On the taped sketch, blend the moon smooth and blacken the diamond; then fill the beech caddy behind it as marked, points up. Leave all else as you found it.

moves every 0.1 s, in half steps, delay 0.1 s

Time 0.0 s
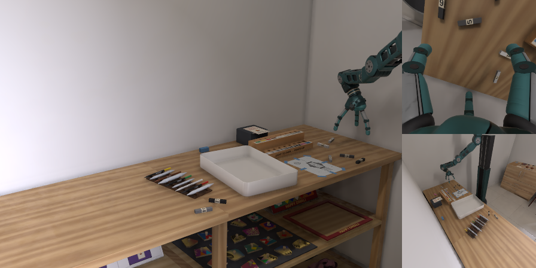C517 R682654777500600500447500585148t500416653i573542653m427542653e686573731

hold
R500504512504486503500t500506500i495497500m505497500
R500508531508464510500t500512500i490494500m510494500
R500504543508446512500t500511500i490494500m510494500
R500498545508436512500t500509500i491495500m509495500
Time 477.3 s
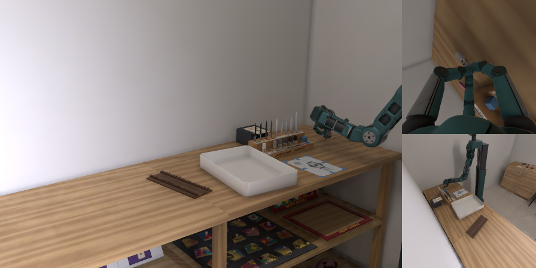C517 R651667797506579561424543452003t500498646i511506652m488507652e683644710

R426472421492520574500t500501499m520489487
R420474420488520573500m520490487
R411476420487520571500
R405474421487520571500t500501500m520490488
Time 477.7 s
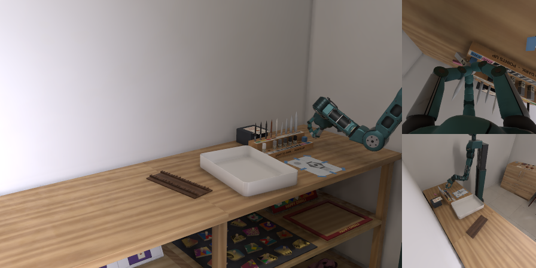C517 R633660779471575559407493464003t500498646i511506652m488507651e682645705

R403472422490518571500i480490488m519490488
R405470421494516572500i480490488m519490488
R407470421496514573500i480490487m520490487
R410472428489518571500i480490487m520490488
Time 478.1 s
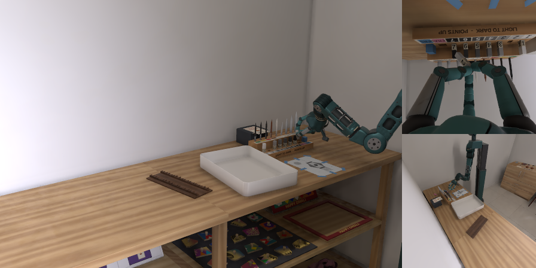C517 R611653762444555562420444477003t500498646i511506652m488507651e681646698

R412480440477522567500i480490487m520490488
R411494467464530552500i480490487m520490488
R412506493451536535500i480490487m520490488
R421510518442540517500i480490487m520490487
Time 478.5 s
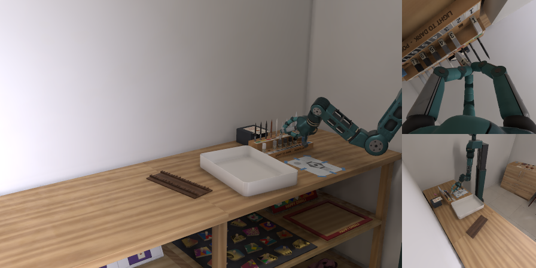C517 R592650752436540566450413505003t500498646i511506652m488507652e672642698

R441512530440540503500i480490487m520490487
R468518527449534492500i480490487m520490487
R495528517462524487500i480490487m520490488
R505532507480512490500i480490487m520490488
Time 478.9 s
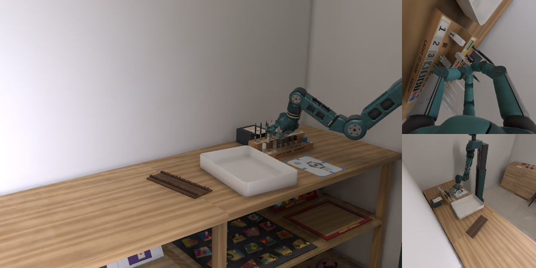C517 R581655757454565560459424551003t500498646i511506652m488507652e657628708

R504530501i480490487m520490487
R502520498i480490487m520490488
Ri480490487m520491488
R500502500i480490487m520491488
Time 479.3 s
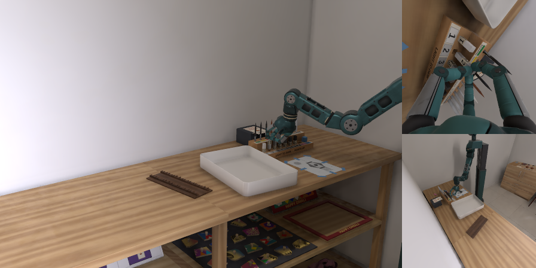C517 R582660757458570558459428556003t500498646i511506652m488507652e657628709

Ri480490487m520491488
Ri480490487m520491488
Ri480490487m520491488
Ri479490487m520491488
Ri479490487m520491488
Ri479490487m520491488
Ri480491487m520491488
Ri480491487m520491488
R500502500496500499500i480491487m521491488
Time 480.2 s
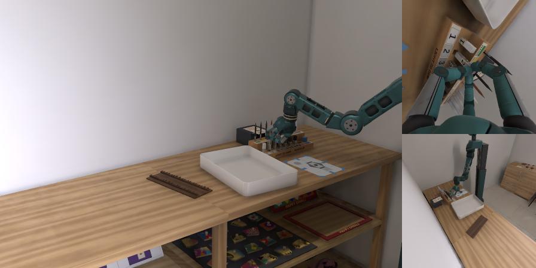C517 R582660757458569558459428556003t500498646i511506652m488507652e657628708

R502504502492500500500i479491487m521491488
R502506502i480491487m520491488
R502510502498498500500i480491487m520491488
R500510500i479491487m521491488
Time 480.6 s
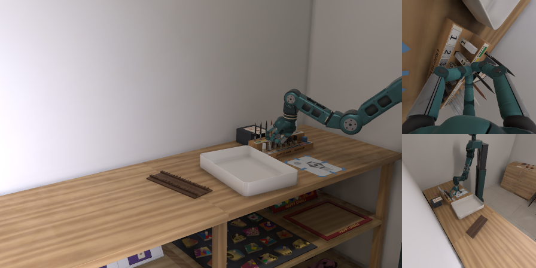C517 R582662757457572555458430558003t500498646i511506652m488507652e657628710

R500510500i479491487m521491488
R500510500i479491487m521491488
R500510500i479491487m521491488
R500510500i479491487m521492488
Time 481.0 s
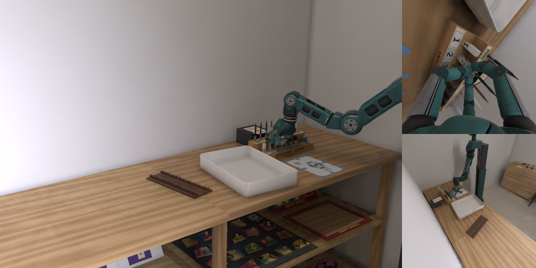C517 R582664757457572555458430558003t500498646i511506652m488507652e658628710

R500510500i479491487m521492487
Ri479491487m521492487
Ri479491487m521492487
Ri479491487m521492488
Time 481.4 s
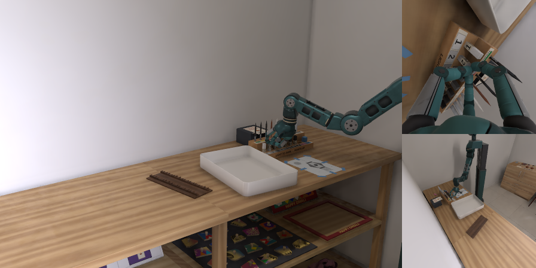C517 R582665757457572555458430558003t500498646i511506652m488507652e658628709

Ri479491487m521492488
Ri484493491m516494491
R500502500t500501500i494498497m506498497
R500504500t500499500i501500500m499500500
Rt500498500
Rt500497500i501501500m499501500
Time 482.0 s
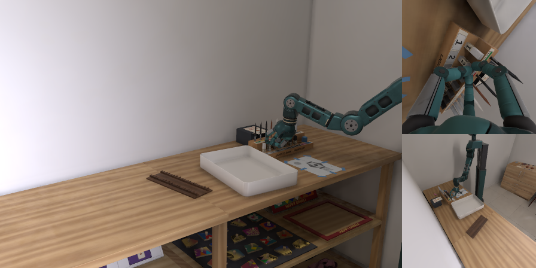C517 R582666757457572555458430558006t500497646i513507652m486508652e658628709

Rt500497500i501501499m499501499
Rt500497500i502501499m498501499
Ri502501499m498501499
Ri502501500m498501500
Rt500494503i501501501m500500501
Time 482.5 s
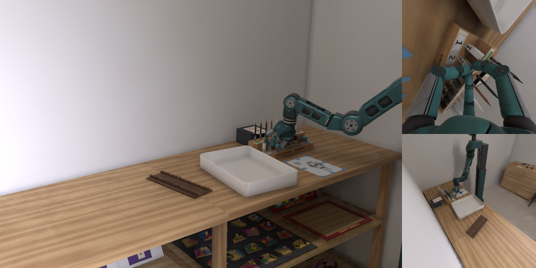C517 R582666757457572555458430558011t500494646i515509651m484509651e658628709

R502496498500502502500t500488505i503502501m497502501
R510474492500506508500t500482505i508505501m493504501
R518452489501512516500t500480503i512507500m488507500
R525452507496528532500t500480501i515509500m485509500
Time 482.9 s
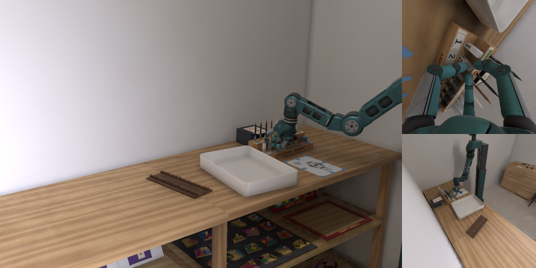C517 R584662756456570557463428559028t500479651i520511652m480512652e660631708

R529464528491544545500t500480501i517510500m484509500
R535470539486552550500t500486500m487507500
R541472540482552552500t500492500
R546472537478552549500t500497500
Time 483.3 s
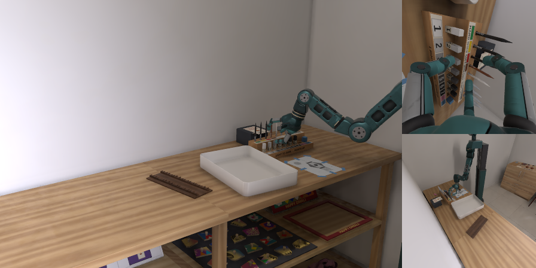C517 R591653762455559567509429570069t500457652i537521652m463521652e671638708

R548472536475552548500
R550470538471550545500
R550466546467550543500
R550464560462552538500
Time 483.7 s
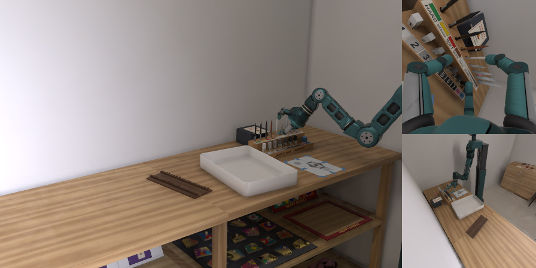C517 R602647771461559571558455568073t500455652i539522652m461523652e679642710

R549460574458554531500
R548456593457552522500
R547454607457550514500
R546450613457550510500
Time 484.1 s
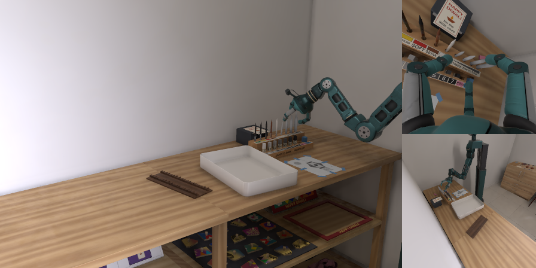C517 R613638788475573563587490547073t500455652i539522652m461523652e677634725

R546450613457550510500
R536460609458552516500
R525472604459554523500
R509492591462554527500
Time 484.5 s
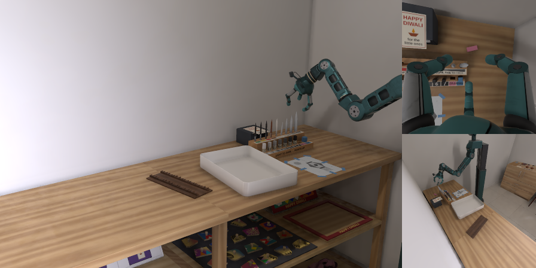C517 R622629812487589543599510510073t500455652i539522652m461523652e676615745

R495510582465556532500
R480528572469556535500
R472538562473554534500
R473542546478546528500
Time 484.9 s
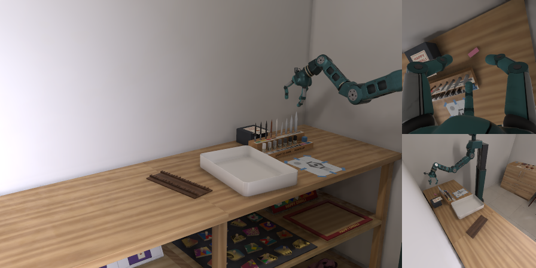C517 R620632829478594525589530464073t500455652i539522652m461523652e677603753

R476538530486534520500
R485524515494518511500
R493510503
hold
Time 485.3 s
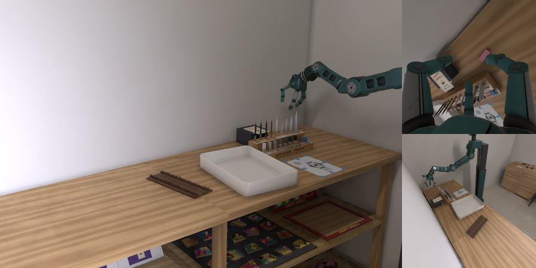C517 R616638835471594520575535443073t500455652i539522652m461523652e676600755

hold
hold
hold
R500508500e498510498
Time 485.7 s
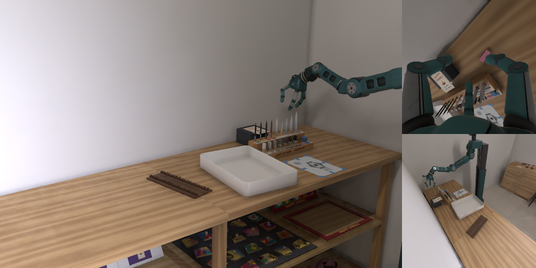C517 R616639835471593521575536444073t500455652i539522652m461523652e676600755

R500520500e498522498
R500532500e498534498
R500542500e498542498
R500552500e500546498
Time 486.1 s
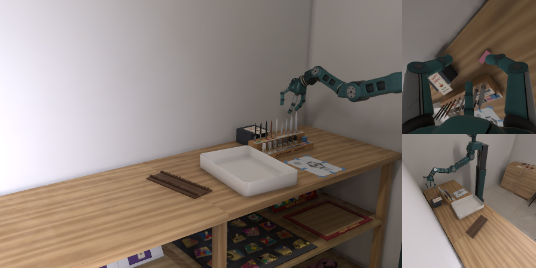C517 R616645835471593521575536444073t500455652i539522652m461523652e676607754

R500554500e500546498
R500548500e500544498
R500542500e498542500
R500542500e498544500
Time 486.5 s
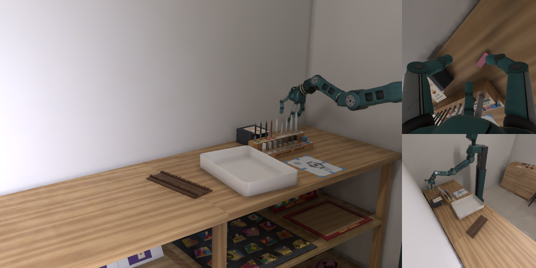C517 R616656835471593521575536444073t500455652i539522652m461523652e676617754

R500544500e500544500
R500544500e500544500
R500542500e500544500
R500542500e500544500
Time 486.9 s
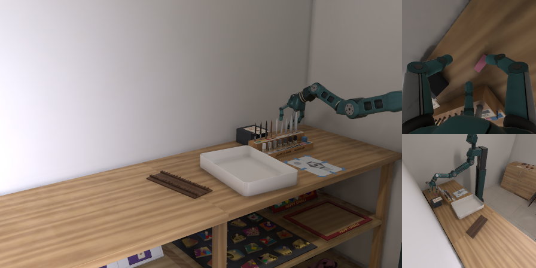C517 R616666835471593521575536444073t500455652i539522652m461523652e676627754

R500540500e500544500
R500534500e500544500
R500522500e498532500
hold
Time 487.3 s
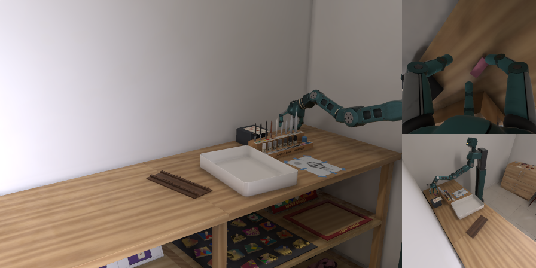C517 R616673835471593521575536444073t500455652i539522652m461523652e676635754

R500502500
hold
hold
hold
R502510502500502500500
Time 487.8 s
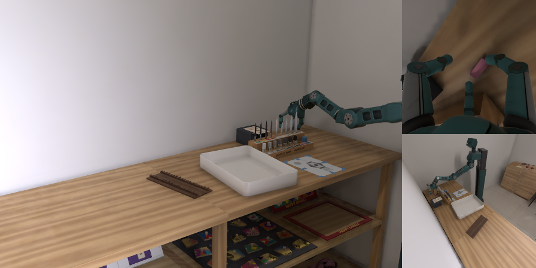C517 R616674835471593521575536444073t500455652i539522652m461523652e676635755

R504520503
R502522500
R500516500
R500510500
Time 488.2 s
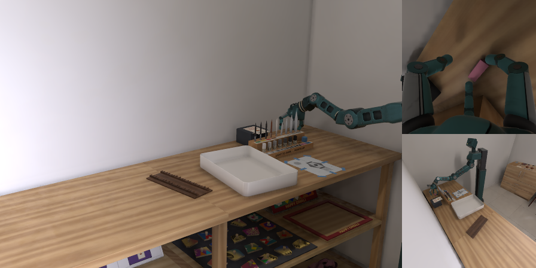C517 R616677835471593521574536443073t500455652i539522652m461523652e676636754

R500502500502500500500
hold
hold
R500502500t500503500i498499500m502499500
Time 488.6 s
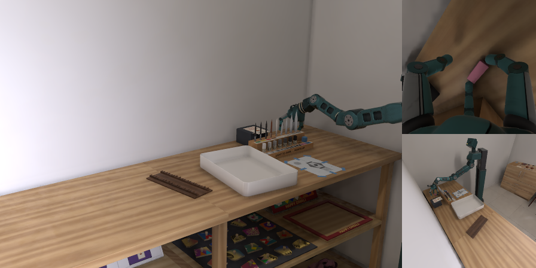C517 R616678835471593522574536444073t500455652i539522652m461523652e676637754

R500504500t500508500i493496500m507496500
Rt500501500i498499500m502499500
Rt500507499i491495498m509495498
Rt500513497i484491495m517490495
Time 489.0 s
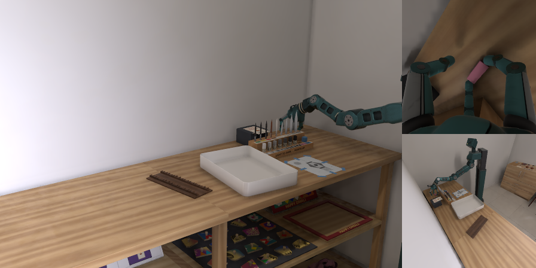C517 R616678835471593522574536444065t500459652i535520652m464521652e676637754

R500502500t500518495i478487492m522487492
Ri480488493m520488493
Rt500505498
Rt500500501i482490494m517490494
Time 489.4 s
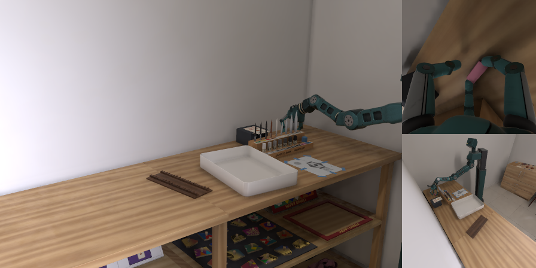C517 R616679835471593522574536444048t500477648i531518651m468518651e677637754

Rt500497501i485491495m515491495
Rt500496501i487492496m513492496
Rt500495501i489493497m511493497
Ri489494497m511494497
Rt500500501i486492496m514492496
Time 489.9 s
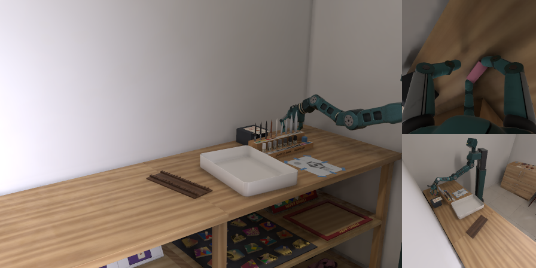C517 R616679835471593522574536444051t500472649i532518652m468518652e677637754

Rt500504499i483490494m517490494
R500494500t500505499i482490494m518490494e500492500
R500484500t500503499i483490494m517490494e500482500
R500474500t500499500i485491495m515491495e500472500
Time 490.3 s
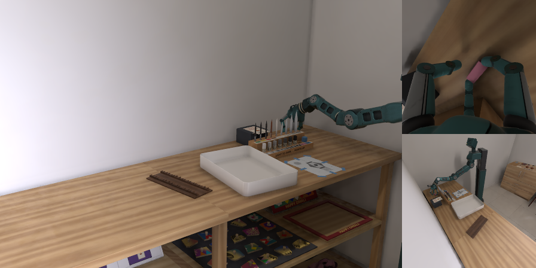C517 R616677835471593522574536444048t500476649i531518652m468518652e676635754

R502464500t500490504i498499501m502499501e500464500
R502454500m503498501e500458500
R500448500i497498501e498454500
R500448498i495497500m505497500e498454500
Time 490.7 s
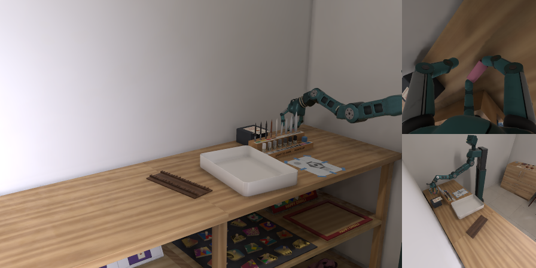C517 R616667835471593522574536444057t500466652i533519653m467519653e677626754

R500450498m506496499e498454500
R500452500i493496499m507496499e498454500
R500454500i493496498m508496499e498454502
R500456500i492495498m508495498e500454500
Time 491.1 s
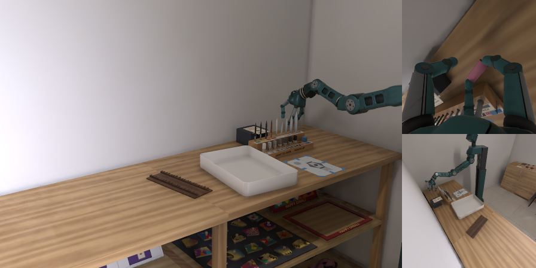C517 R616656835471593522574536444057t500466653i533519654m467519654e676616754

R500458500i491495497e500454500
R500458500i491495497m509495497e500456500
R500456500i490494497m510494497e500456500
R500454500i490494497e500456500
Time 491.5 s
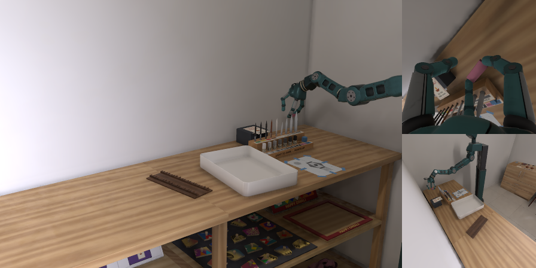C517 R616647835471593522574536444056t500466653i533519653m468519653e676607754

R500456500i489494497e500456500
R500460500m511494497e500456500
R500456500i488493496m511493496e500456500
R500456500m512493496e500458500
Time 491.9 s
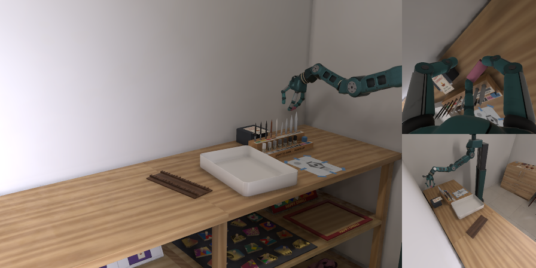C517 R616637835471593522574536444056t500466653i533519653m468519653e676597754

R500458500i487493496e500458500
R500460498m513493496e500458500
R500462498i487492496e500458500
R500470500i486492495m513492495e500460500
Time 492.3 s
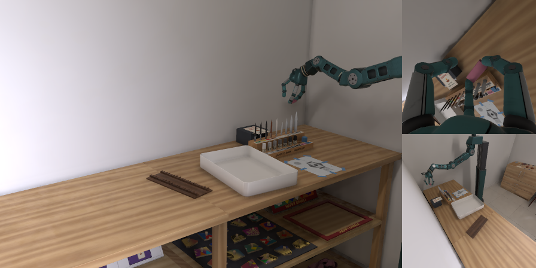C517 R616628835471593522574536444056t500466653i532519653m468518653e676588754

R500482500m514492495e500474500
R502492500i485491495
Rm515492495
Ri485491495
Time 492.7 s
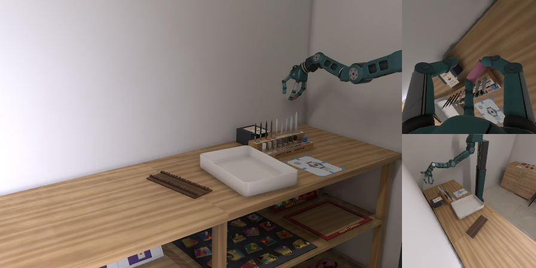C517 R616626835471593522574536444055t500466653i532518653m468518653e677585754

Ri484491495m515491495
Rm516491495
R502500498
R518516491498496500500i483490495m517490495
R542540484498490500500i483490494
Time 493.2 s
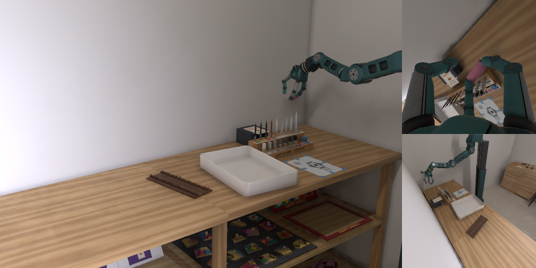C517 R618627834471593521575536444055t500466653i532518653m468518653e678586753

R564562474498484500500m517490494
R580576466498482500500i482490494
R587580462498480500500m518490494
R587580460498480502500
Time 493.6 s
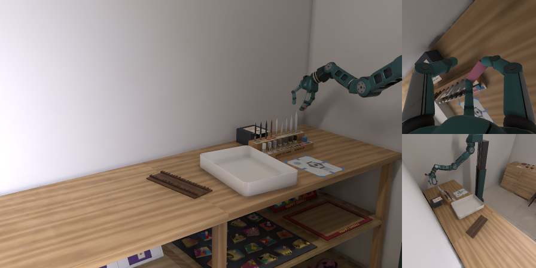C517 R634643827469594517582535454055t500466653i532518653m468518653e689602748

R587580458500480502500i481489494m518489494
R587578458500480500500i481489493m519489493
R585576457500482500500
R579570458500484498500i480489493
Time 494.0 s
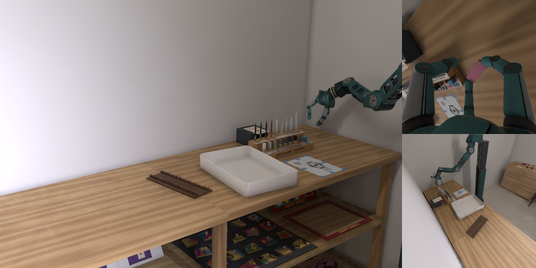C517 R653660818466593512587536467055t500466653i531518653m468518653e701614740

R564562463500486498500m520489493
R546554472500490500500
R526544482m520488493
R510536492i479488492m521488492
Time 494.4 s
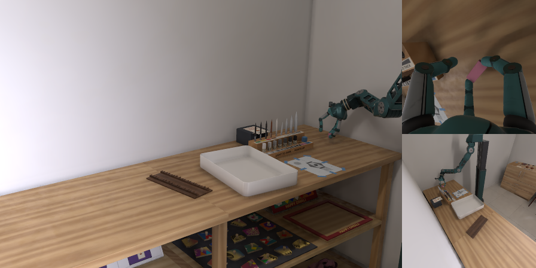C517 R663672811465593510589536474055t500466653i531518653m469518653e707619735

R502528498
R502520500m521488492
R500514500m522488492
R500510500i478488492
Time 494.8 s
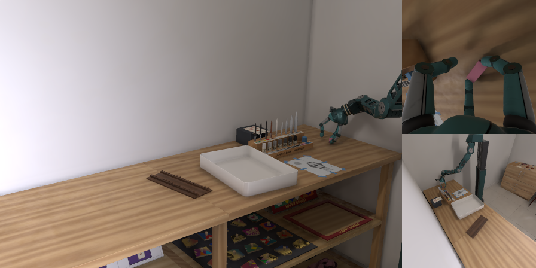C517 R664677811466593510590536473054t500466653i531518653m469518653e707619735

hold
Rm522487492
Ri478487491m523487491
R500500500
Ri495497498m506497498
Ri509505501m491505501
